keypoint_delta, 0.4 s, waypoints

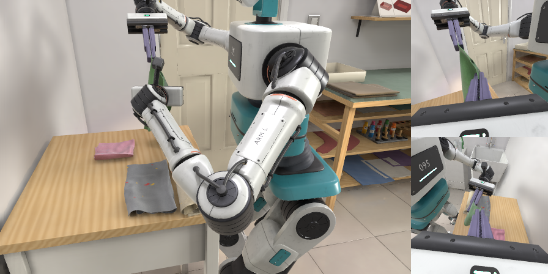R -167 159 946, 17 64 -75, -98 0 -22, 2. L -119 249 893, 2 17 99, 100 0 -2, 3. Base. Camera 1270, 0 41 91, 100 0 0

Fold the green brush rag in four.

R500500500496500499504500501 L500500500505500500496500500
